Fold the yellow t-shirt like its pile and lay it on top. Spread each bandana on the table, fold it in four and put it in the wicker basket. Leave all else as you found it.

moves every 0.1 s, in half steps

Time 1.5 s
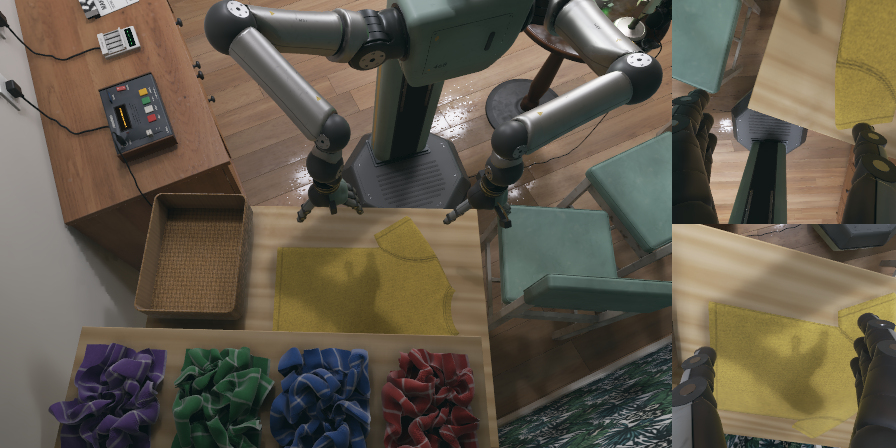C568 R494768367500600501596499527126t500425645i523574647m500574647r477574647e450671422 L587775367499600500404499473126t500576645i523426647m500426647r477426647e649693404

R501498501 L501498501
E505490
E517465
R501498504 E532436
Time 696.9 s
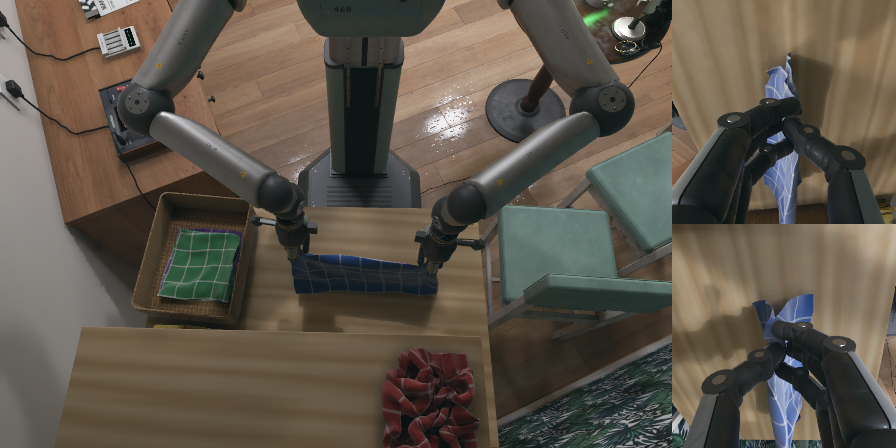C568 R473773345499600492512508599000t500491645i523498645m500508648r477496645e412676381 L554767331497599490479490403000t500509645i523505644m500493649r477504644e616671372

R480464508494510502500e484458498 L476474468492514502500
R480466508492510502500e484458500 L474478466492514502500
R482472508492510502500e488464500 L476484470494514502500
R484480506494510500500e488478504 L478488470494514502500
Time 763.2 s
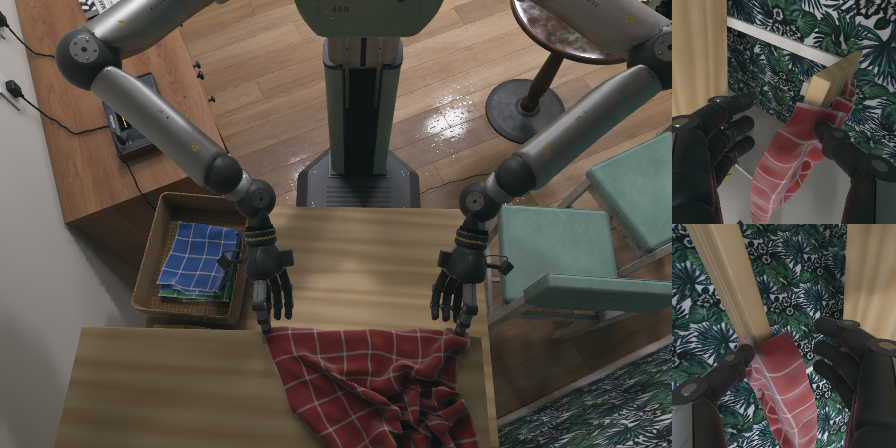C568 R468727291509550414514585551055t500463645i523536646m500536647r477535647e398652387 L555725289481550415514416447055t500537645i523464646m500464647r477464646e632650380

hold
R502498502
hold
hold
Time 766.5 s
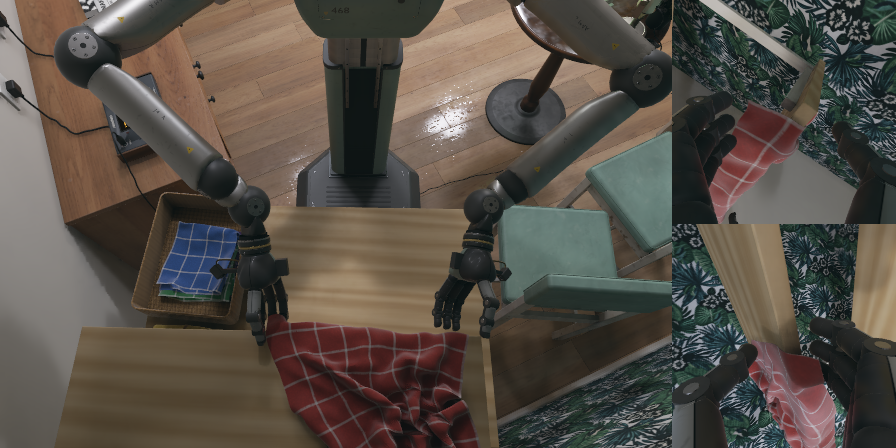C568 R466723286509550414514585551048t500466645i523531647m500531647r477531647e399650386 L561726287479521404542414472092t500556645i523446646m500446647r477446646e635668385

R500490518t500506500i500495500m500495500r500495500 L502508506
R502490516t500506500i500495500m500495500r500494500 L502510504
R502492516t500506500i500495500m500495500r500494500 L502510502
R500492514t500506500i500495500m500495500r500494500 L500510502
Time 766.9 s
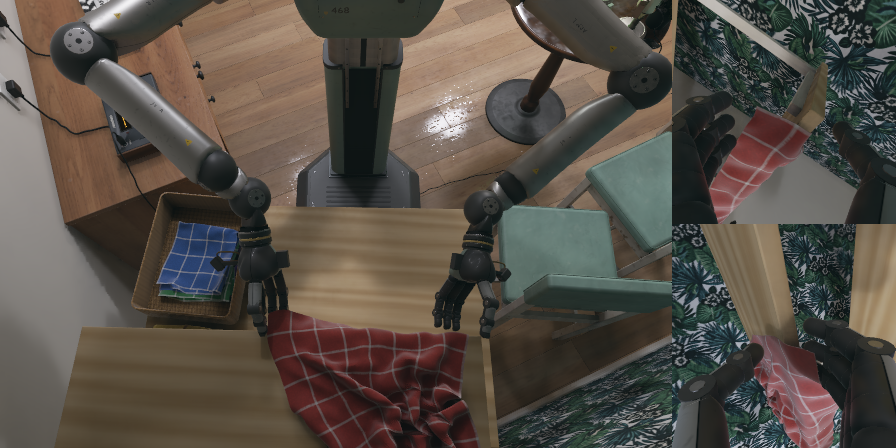C568 R466721289509550414514585551036t500472645i523525646m500526647r477525647e397649388 L562728287479521404542414472093t500556645i523445646m500446647r477446646e635670385

R500496510t500506500i500495500m500495500r500494500 L500510502
R500500508t500506500i500495500m500495500r500494500 L500510502
R500504506t500506500i500495500m500495500r500494500 L500508502
R500504506t500506500i500495500m500495500r500494500 L498506502
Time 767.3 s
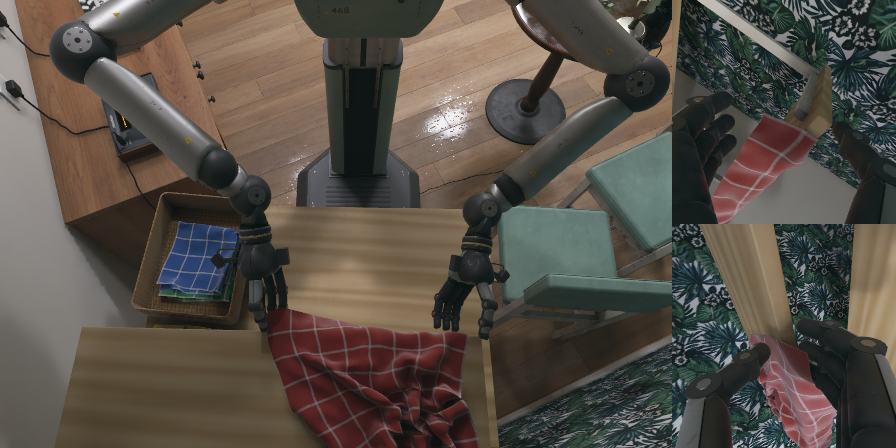C568 R466721290509550414514585551025t500478645i523521646m500521647r477519647e397649389 L562731287479521404542414472093t500556645i523445646m500446647r477446646e634671385

R502504506t500506500i500495500m500495500r500494500
R502504506t500506500i500495500m500495500r500494500
R502504506t500506500i500495500m500495500r500494500
R500504506t500506500i500495500m500495500r500494500
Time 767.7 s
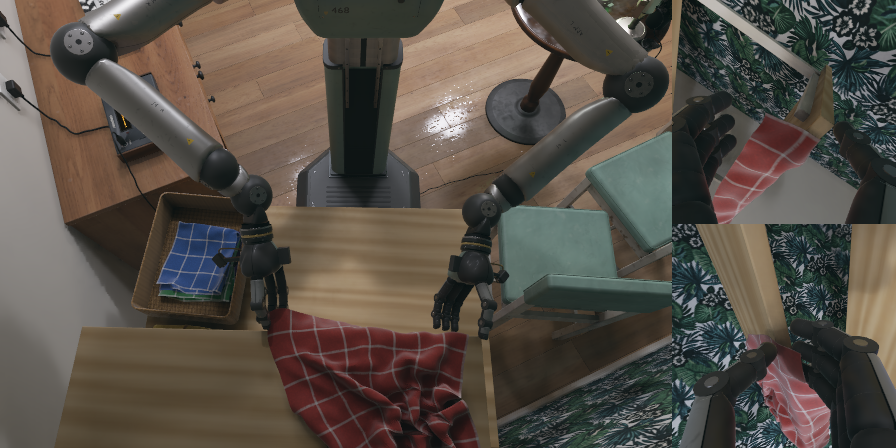C568 R467723291509550414514585551013t500484645i523515647m500515647r477513647e397650388 L561731287479521404542414472094t500557645i523445646m500446647r477446646e634671384

R500502506t500506500i500495500m500494500r500494500 Lt500499500
R500502506t500506500i500495500m500494500r500494500
R500502504t500506500i500495500m500494500r500494500
R500502504t500506500i500495500m500494500r500494500
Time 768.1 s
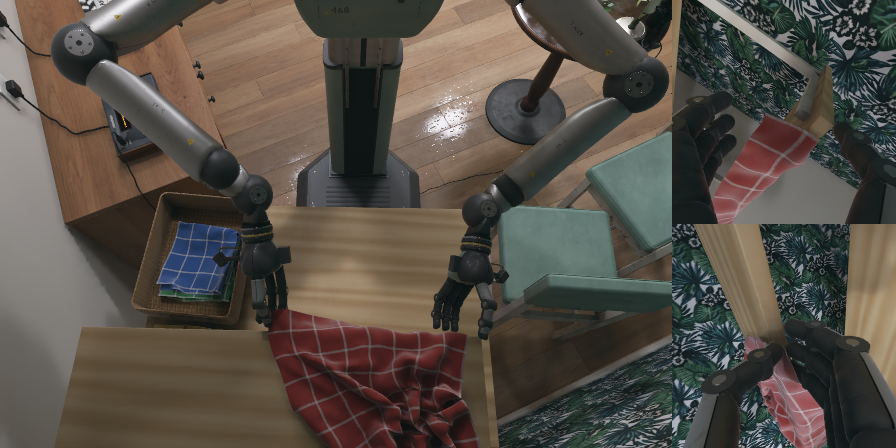C568 R467724292509550414514585551000t500491646i523509647m500509647r477505647e396650388 L561731287479521404542414472093t500557645i523445646m500446647r477446646e634671384

Rt500506499i500495500m500494499r500494499
Rt500507499i500495500m500493499
Rt500503499i500495500m500497499
Ri500495500
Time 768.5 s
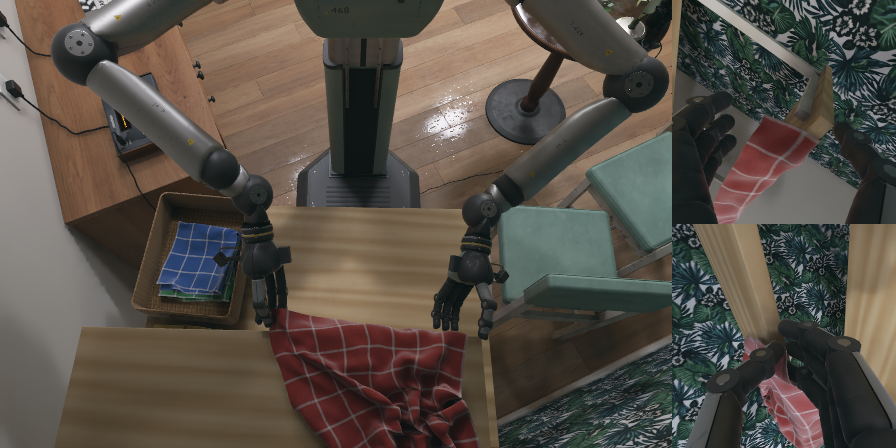C568 R467724292509550414514585551000t500492647i523503647m500509649r477501647e396650388 L561731287479521404542414472093t500557645i523445646m500446647r477446646e634671384

Rt500508496i500498499m500493497r500497499
Rt500512494i500498498m500491496r500496498
Rt500515493i500497498m500489496r500494498
Ri500497498
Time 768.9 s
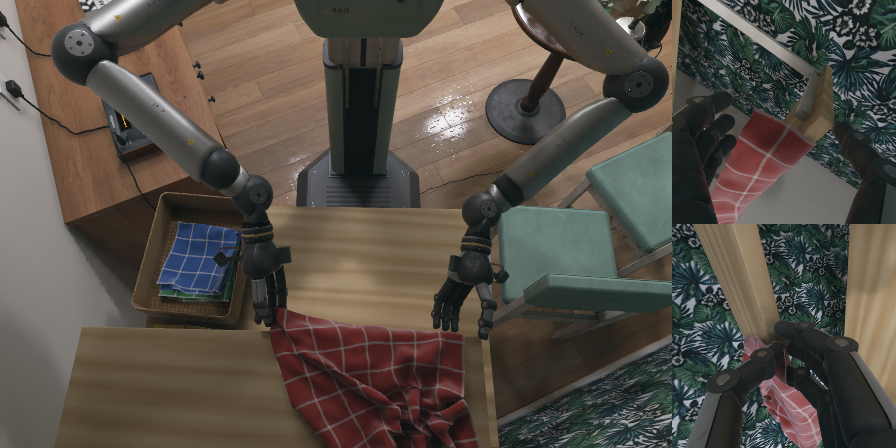C568 R467724292509550414514585551000t500493646i523500645m500510648r477497645e396650388 L561731287479521404542414472093t500557645i523445646m500446647r477446646e634671384

hold
hold
hold
hold
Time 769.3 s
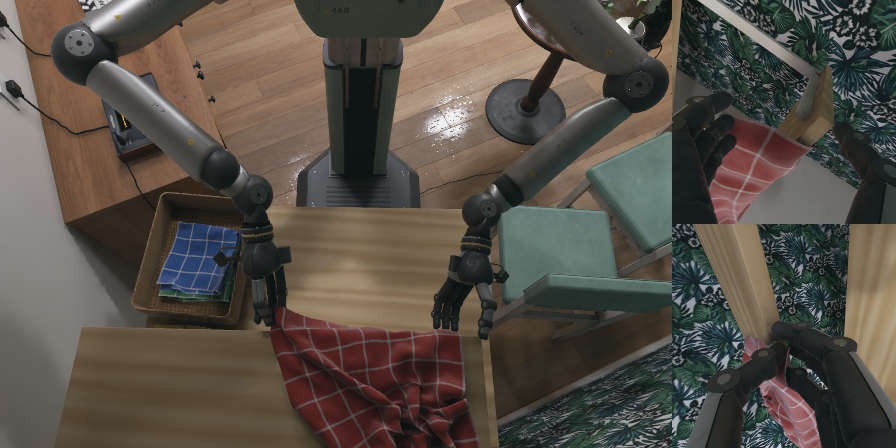C568 R467724292509550414514585551000t500494646i523499644m500511649r477495645e396650388 L561731287479521404542414472093t500557645i523445646m500446647r477446646e634671384

hold
hold
hold
Lt500499499
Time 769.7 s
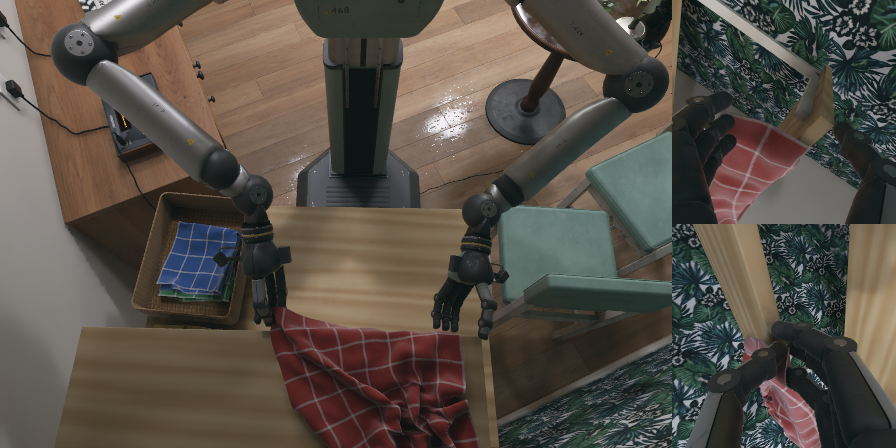C568 R467724292509550414514585551000t500494646i523499644m500511649r477495645e396650388 L561731287479521404542414472093t500557645i523445646m500446647r477446646e634671384

hold
hold
Lt500499500
hold
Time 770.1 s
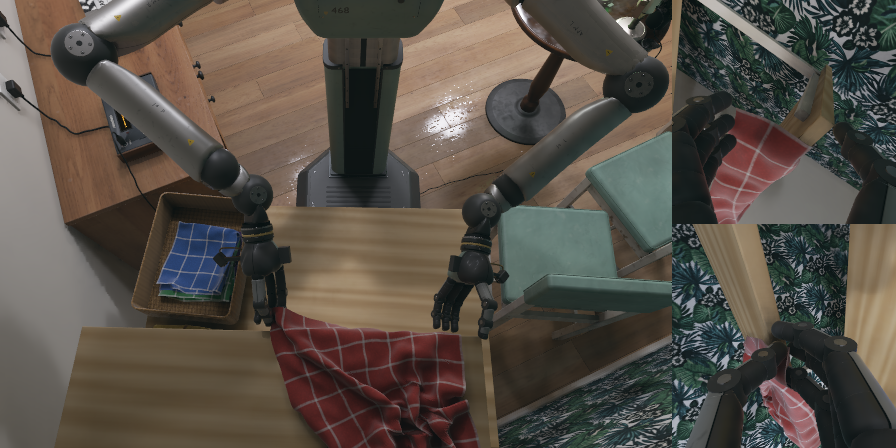C568 R467724292509550414514585551000t500494646i523499644m500511649r477495645e396650388 L561731287479521404542414472093t500557644i523445646m500446647r477446646e634671384

hold
Lt500499501
hold
hold
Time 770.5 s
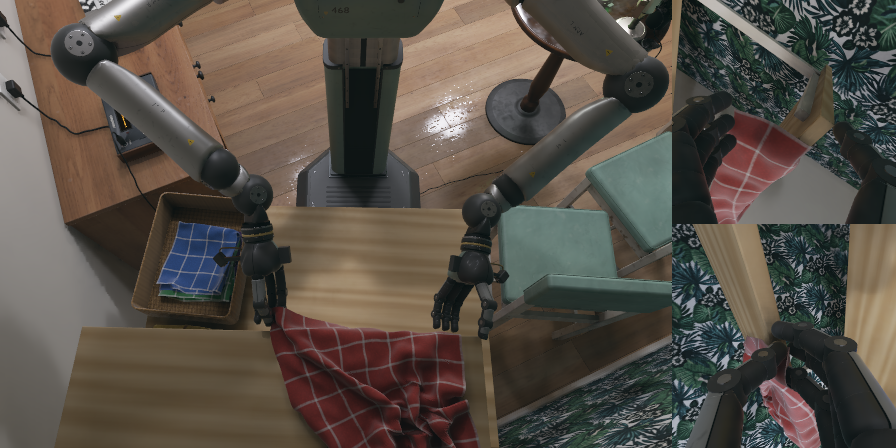C568 R467724292509550414514585551000t500494646i523499644m500511649r477495645e396650388 L561731287479521404542414472093t500557645i523445646m500446647r477446646e634671384

hold
hold
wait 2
L498498502500500498500
L492496502496502484500t500503500i500496500m500496500r500496500e492506494
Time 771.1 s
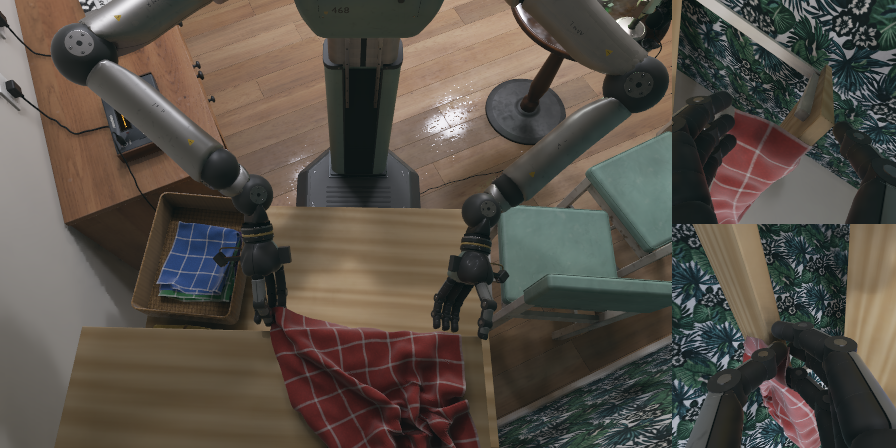C568 R467724292509550414514585551000t500494646i523499644m500511649r477495645e396650388 L561731287480521404540413472093t500557645i523445646m500446647r477446646e633671384

L484494502494506470500e490506492
L480494502493508464500t500504500e488502490
L478494502491508462500t500502500e484498486
L478496498491508464500e482500484
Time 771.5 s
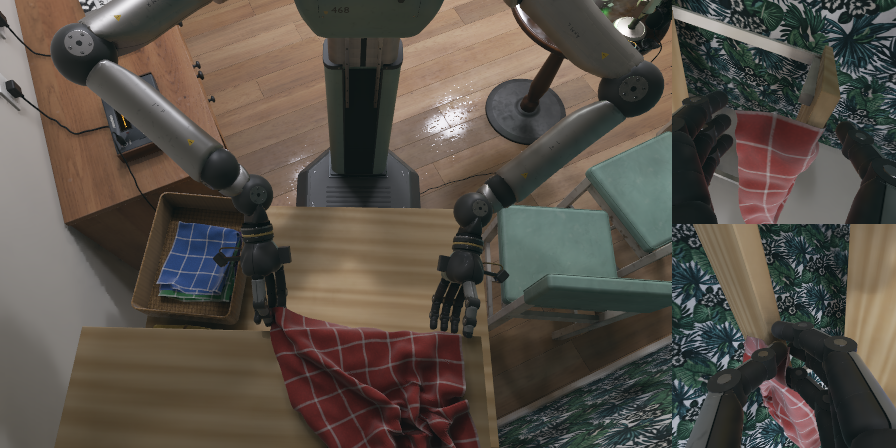C568 R467724292509550414514585551000t500494646i523499644m500511649r477495645e397650388 L557730287480521404517405476100t500559645i523442647m500442647r477442646e631672382

L478498492494508468500e484506488
L484498484496506476500e484506488
L490498478496504482500
L494490476
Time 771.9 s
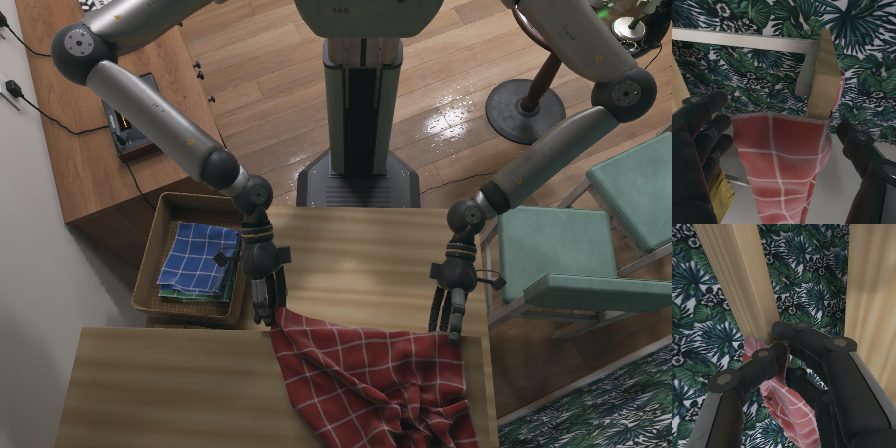C568 R467724292509550414514585551000t500494646i523499644m500511649r477495645e396650388 L553730282480521404496402480100t500560645i523442647m500442647r477442646e628672380

L498486478
L500488488
hold
hold
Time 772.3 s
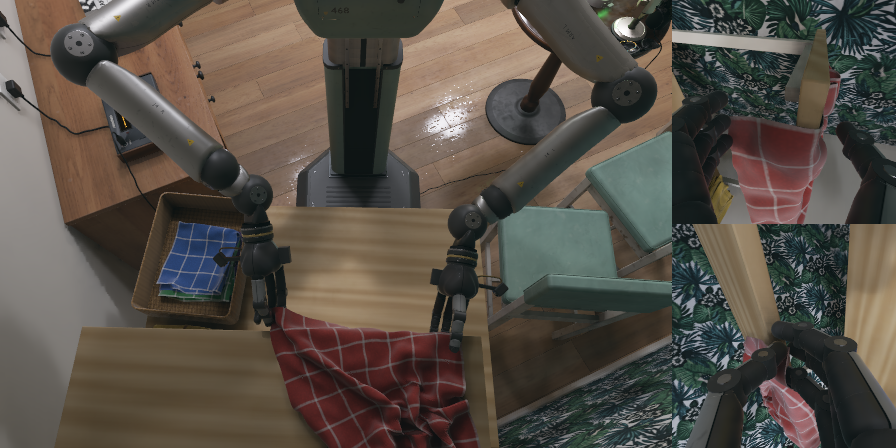C568 R467724292509550414514585551000t500494646i523499644m500511649r477495645e396650389 L553728280480521404496402480100t500560645i523442647m500442647r477442646e627671379

hold
hold
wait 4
L500506502t500503500i500497500m500497500r500497500
L498512500t500507500i500494500m500493500r500493500
